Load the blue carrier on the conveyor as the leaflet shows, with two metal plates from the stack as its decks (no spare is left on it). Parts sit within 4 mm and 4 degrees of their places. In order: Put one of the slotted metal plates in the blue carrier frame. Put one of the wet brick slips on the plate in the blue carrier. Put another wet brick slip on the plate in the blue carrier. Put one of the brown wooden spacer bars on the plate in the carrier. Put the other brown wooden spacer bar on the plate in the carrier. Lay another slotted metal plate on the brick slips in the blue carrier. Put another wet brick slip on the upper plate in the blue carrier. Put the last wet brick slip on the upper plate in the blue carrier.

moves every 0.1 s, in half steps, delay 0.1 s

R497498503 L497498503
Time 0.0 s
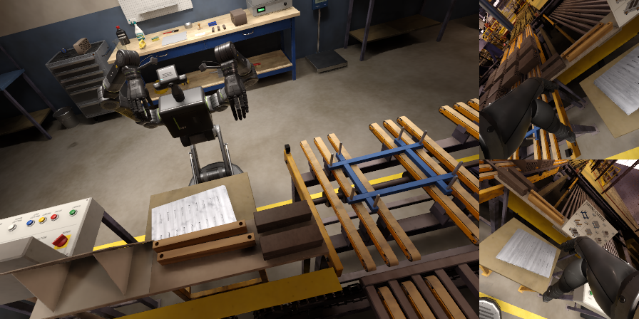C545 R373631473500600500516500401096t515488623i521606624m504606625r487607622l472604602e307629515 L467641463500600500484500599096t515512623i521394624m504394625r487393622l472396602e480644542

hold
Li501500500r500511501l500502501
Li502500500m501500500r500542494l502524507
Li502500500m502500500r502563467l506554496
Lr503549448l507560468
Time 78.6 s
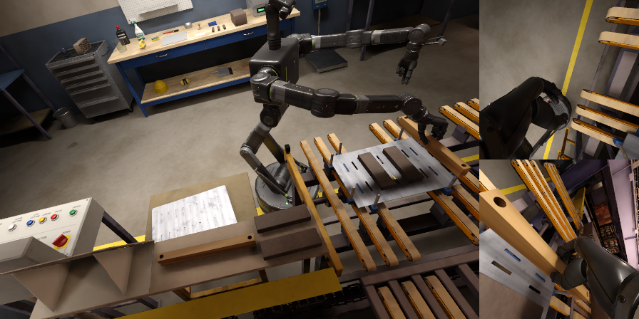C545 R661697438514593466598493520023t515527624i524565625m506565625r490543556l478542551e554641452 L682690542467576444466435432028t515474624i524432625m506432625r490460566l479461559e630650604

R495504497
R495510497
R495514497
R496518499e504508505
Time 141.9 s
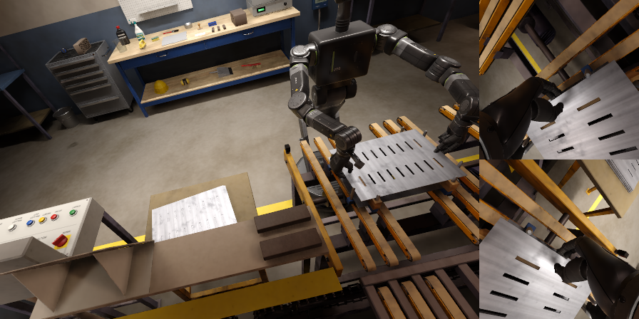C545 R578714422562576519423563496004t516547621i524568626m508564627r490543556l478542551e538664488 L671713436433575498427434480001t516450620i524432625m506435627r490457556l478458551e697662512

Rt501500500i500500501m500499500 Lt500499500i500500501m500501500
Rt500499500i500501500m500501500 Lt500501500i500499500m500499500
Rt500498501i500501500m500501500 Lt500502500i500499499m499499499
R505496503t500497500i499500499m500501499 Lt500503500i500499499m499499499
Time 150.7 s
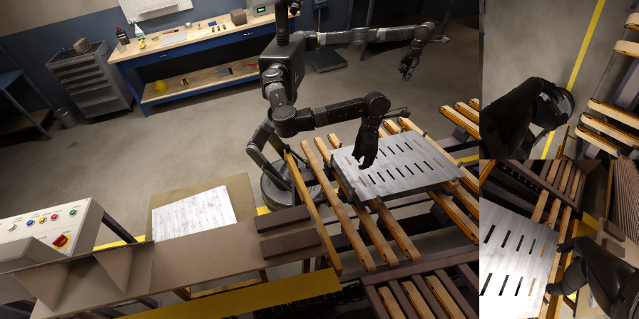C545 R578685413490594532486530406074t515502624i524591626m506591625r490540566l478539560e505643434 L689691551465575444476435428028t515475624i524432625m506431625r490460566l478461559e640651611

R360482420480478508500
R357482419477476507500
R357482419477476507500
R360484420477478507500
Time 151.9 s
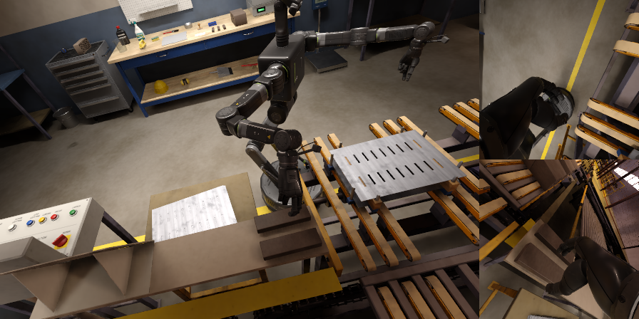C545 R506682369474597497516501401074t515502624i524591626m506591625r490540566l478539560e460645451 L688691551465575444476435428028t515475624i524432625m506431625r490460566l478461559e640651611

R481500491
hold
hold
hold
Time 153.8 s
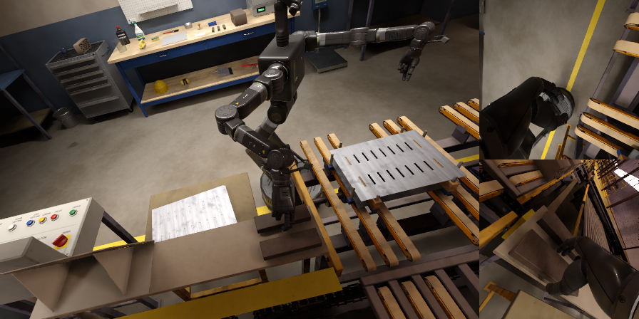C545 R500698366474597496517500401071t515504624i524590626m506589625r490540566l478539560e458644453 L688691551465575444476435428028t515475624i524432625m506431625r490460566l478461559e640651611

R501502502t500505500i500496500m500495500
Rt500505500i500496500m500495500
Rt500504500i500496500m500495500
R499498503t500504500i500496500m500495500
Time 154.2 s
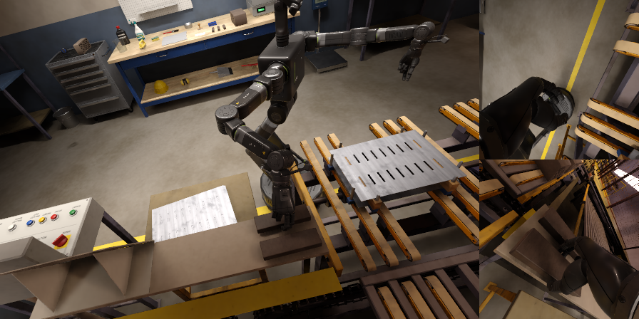C545 R501700366474597496517500401059t515510624i523584626m506582625r490540566l478539560e458644453 L688691551465575444476435428028t515475624i524432625m506431625r490460566l478461559e640651611

R499500503t500499500i500495500m500499500
Ri500495500
Rt500501500i500500499
Rt500509499i500497499m500495499r500500499l501500499
Rt501517498i500493499m500492498r500500497l501500497
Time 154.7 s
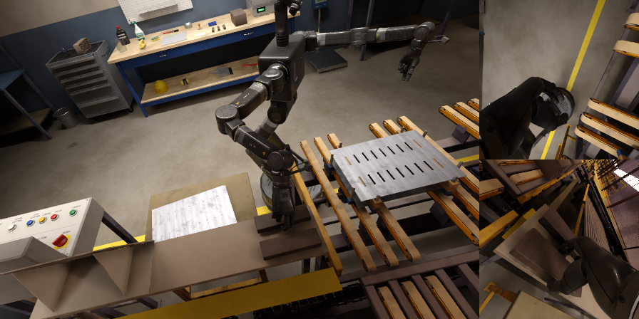C545 R501700365474597496517500401057t515510624i524581625m506581625r490540566l478539560e458644453 L688691551465575444476435428028t515475624i524432625m506431625r490460566l478461559e640651611

Rt501521497i499490499m500490498
Rr500500497l501500497
R501490502t501521497i499488499m499488498r500500497l501501497
R501476502
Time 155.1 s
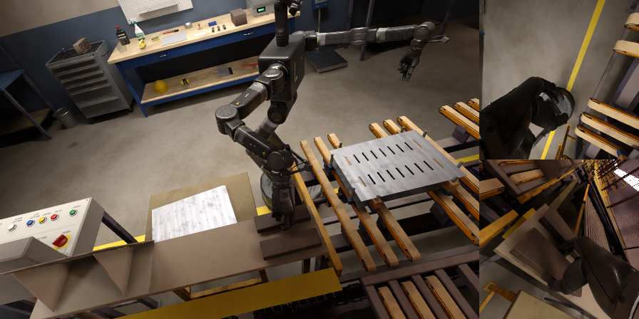C545 R500700366474597496517500401053t515512624i524580625m507580625r490540562l479539556e458644453 L688691551465575444476435428028t515475624i524432625m506431625r490460566l478461559e640651611

R501456502r500501497l500500498e497510499
R501436504i499489499l500500498e498510501
R502426506e499504498
R501436504r500501498l500501498
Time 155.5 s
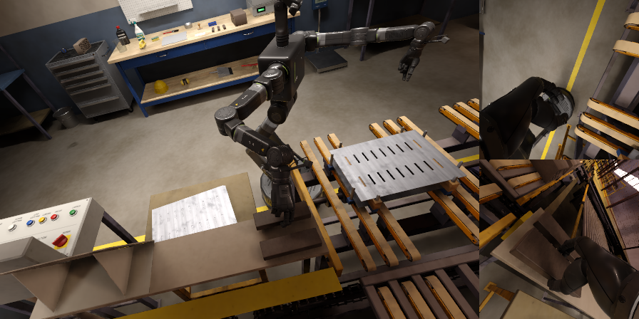C545 R500692365475597496517500401053t515512624i524580625m506580625r490541559l479540553e458645453 L688691551465575444476435428028t515475624i524432625m506431625r490460566l478461559e640651611

R501458504
R501478502
Rr500501499l500501499
hold
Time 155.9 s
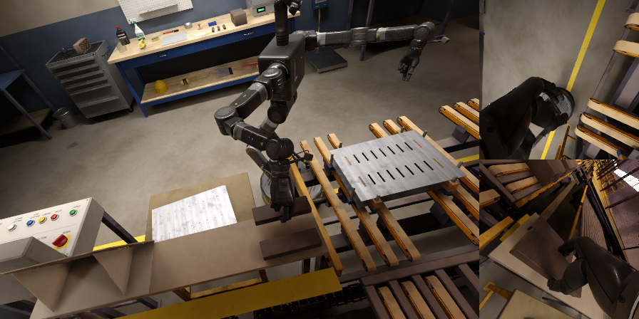C545 R501686366474597496517500401053t515512624i524580625m506580625r490541557l478541552e458645453 L688691551465575444476435428028t515475624i524432625m506431625r490460566l478461559e640651611

hold
R512494511500496500500t500522497r499501499
R526494517500492500500
R551496530500484500500
R576498541500476500500
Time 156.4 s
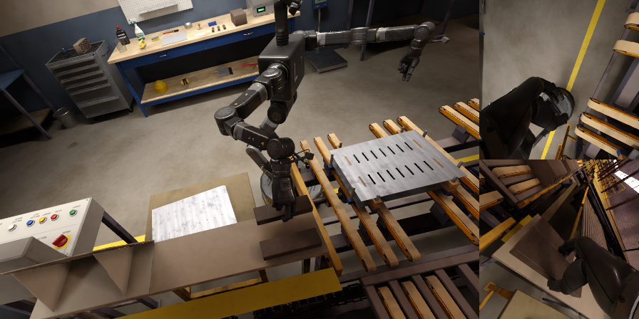C545 R503686367475597495519500402053t515512624i524580625m506580625r490543556l478541551e458645452 L688691551465575444476435428028t515475624i524432625m506431625r490460566l478461559e640651611

R605500555500466500500
R623502564500460500500
R635502571499456498500
R635502571499456498500
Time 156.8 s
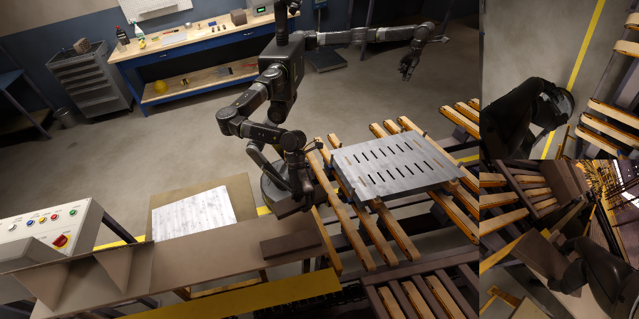C545 R521687376476597490539500408053t515512624i524580625m506580625r489543556l478541551e461644451 L688691551465575444476435428028t515475624i524432625m506431625r490460566l478461559e640651611

R635502571500454500500
R633502570500456500500
R633500571500456500500
R636500573501456497500
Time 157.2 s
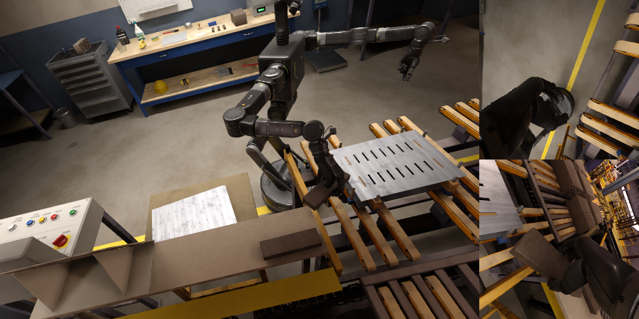C545 R548689388480596483565500424053t515512624i524580625m506580625r489543556l478541551e469644445 L689691551465575444476435428028t515475624i524432625m506431625r490460566l478461559e640651611

R633502571499456498500
R633502570499456498500
R633500570500454500500
R633500571500454500500
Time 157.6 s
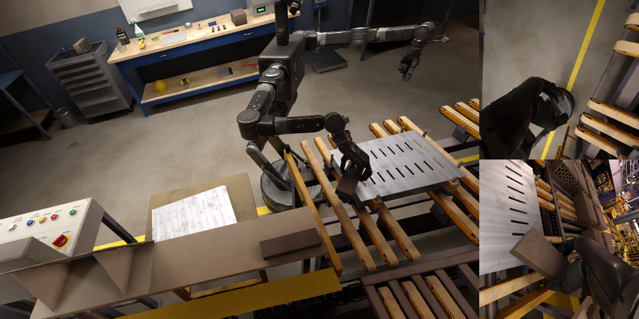C545 R575691401486597478585500447053t515512624i524580625m506580625r489543556l478541551e483644439 L689691551465575444476435428028t515475624i524432625m506431625r490460566l478461559e640651611

R632502572499456498500e600502479
R631502570499456498500e607500486
R633500571499456498500e613500492
R633500570499456498500e615504500
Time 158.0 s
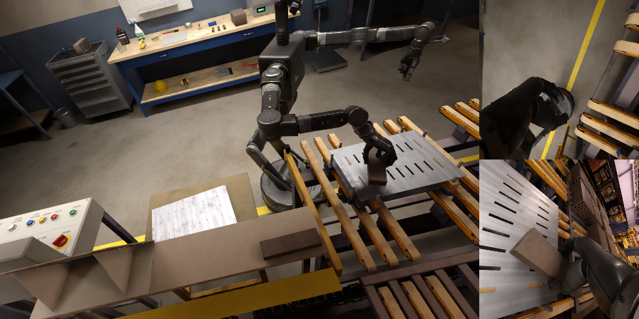C545 R602693415493597475597500475053t515512624i524580625m506580625r489543556l478541551e503645434 L689691551465575444476435428028t515475624i524432625m506431625r490460566l478461559e640651611

R633500570499456498500e622502508
R628504567500458500500t499522497
R606514557499464498500
R576524543499474498500
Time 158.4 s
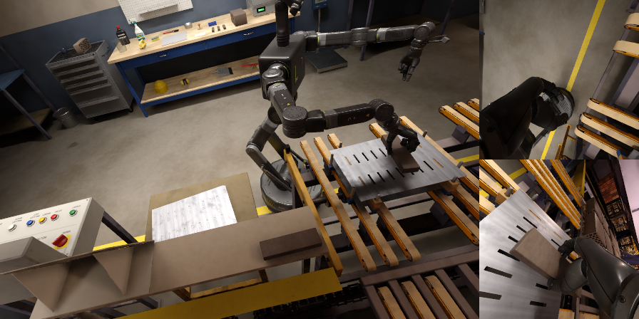C545 R628695428500597474600501504053t515512624i524580625m506580625r489543556l478541551e526646436 L689691551465575444476435428028t515475624i524432625m506431625r490460566l478461559e640651611

R539532523499486498500
R511532509
R496522501
R496512499
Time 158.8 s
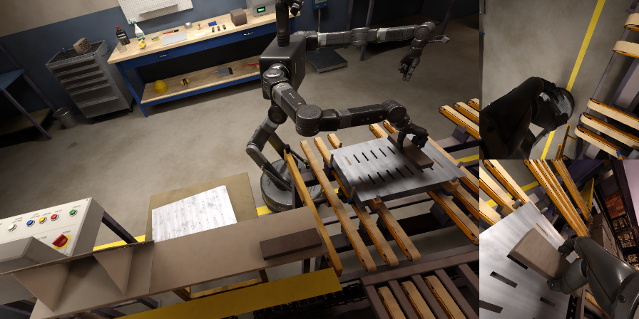C545 R639701433504597475599500517053t514512624i524580625m506580626r489543556l478541551e536649438 L689691551465575444476435428028t515475624i524432625m506431625r490460566l478461559e640651611

R499500503
hold
hold
hold
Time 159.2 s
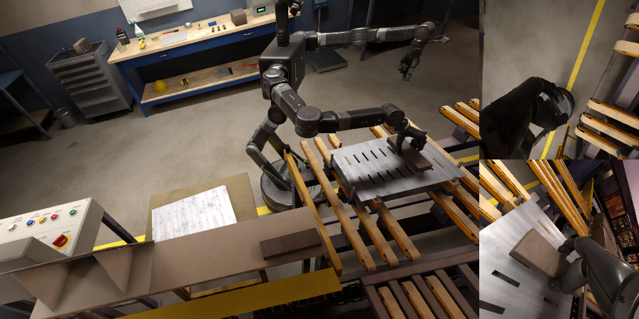C545 R639704433504597475599500517053t514512624i524579625m506580626r489543556l478541551e536650438 L689691551465575444476435428028t515475624i524432625m506431625r490460566l478461559e640651611

hold
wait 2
R497492503
R495492504
hold
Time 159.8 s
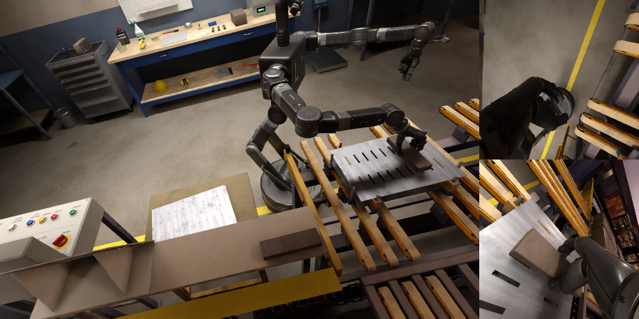C545 R639704433504597475599500516053t514512624i524579625m506580626r489543556l478541551e535650438 L689691551465575444476435428028t515475624i524432625m506431625r490460566l478461559e640651611

R497492503
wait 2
R499500504
R500506506
R500512508499502503500
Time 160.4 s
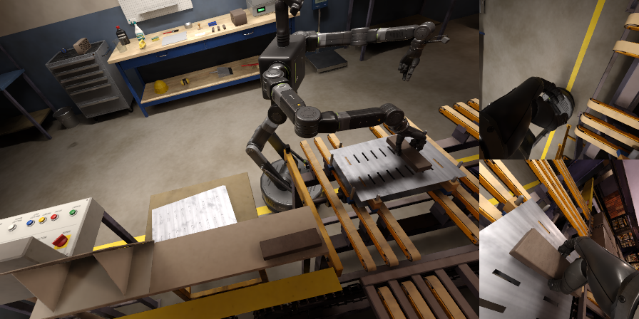C545 R639704433504597475599500516053t514512624i524579625m506580626r489543556l478541551e535651438 L689691551465575444476435428028t515475624i524432625m506431625r490460566l478461559e640651611

R500512508
R498514507
R497514505
R497514505
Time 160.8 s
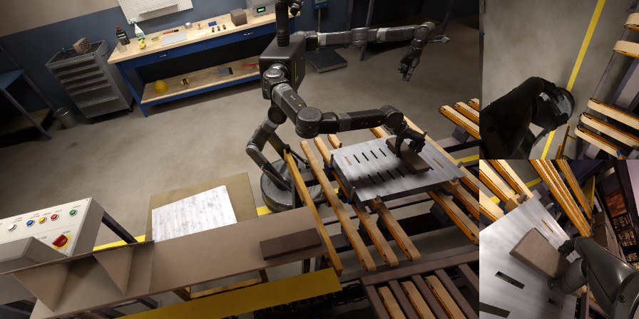C545 R639708434503597474599501516053t514512624i524579625m506580626r489543556l478541551e536652439 L689691551465575444476435428028t515475624i524432625m506431625r490460566l478461559e640651611

R499514504t501516498i499492499m500492498
R499506503t500506500i500497500m500497500
Rt500499500i500501500m500501500
Rt500499500i500502500m500502500
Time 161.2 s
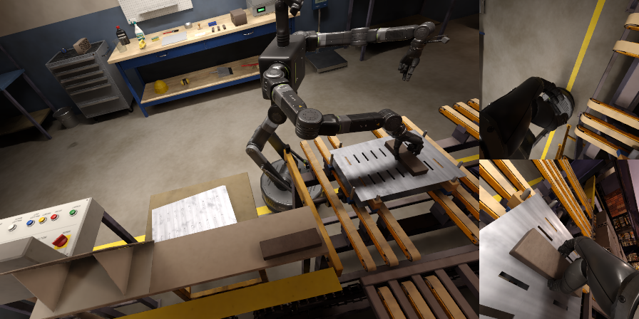C545 R639711434503597474599501516054t515511624i523580625m506580626r489543556l478541551e536653439 L689691551465575444476435428028t515475624i524432625m506431625r490460566l478461559e640651611

Rt500499500i500502500m500502500
Rt500498500i500502500m500502500
Rt500495500i500505500m500505500r500499501l500499501
Rt500493500i500509500m500509500r501497503l501498503
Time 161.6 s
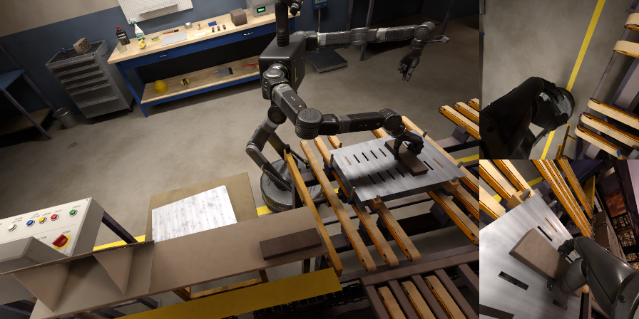C545 R639711434503597474599501516059t515509625i524582626m506582626r489543556l478541551e536653439 L689691551465575444476435428028t515475624i524432625m506431625r490460566l478461559e640651611

Rt500495500r500498506l501498505
Rr500499505
hold
Rr500500502l500500502
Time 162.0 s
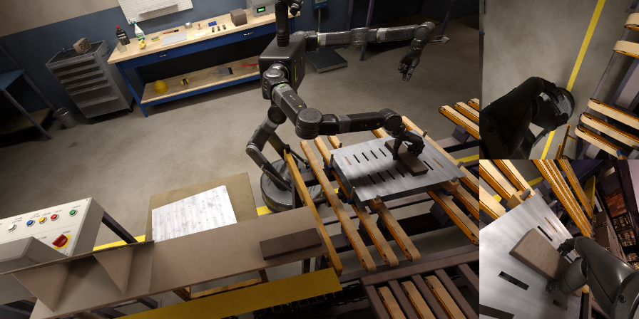C545 R639711434503597474599501516073t515503625i524591626m506591626r490540561l479539556e536653439 L689691551465575444476435428028t515475624i524432625m506431625r490460566l478461559e640651611

Rr500500502
Rr500500502l500500502
Rr500500502
Rr500500502l501500502
R499488503e504490501
R499472503
R496446499500502500500
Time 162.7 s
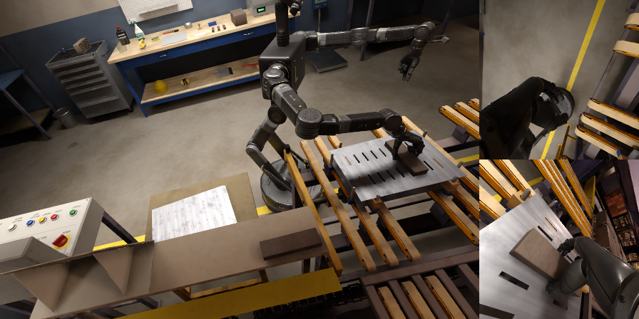C545 R639711434503597474599501516074t514502625i524591626m506591626r490540566l479539559e536653439 L689691551465575444476435428028t515475624i524432625m506431625r490460566l478461559e640651611

R486426494501506502500
R461418477500514500500
R427436454500528500500
R397458432500540500500
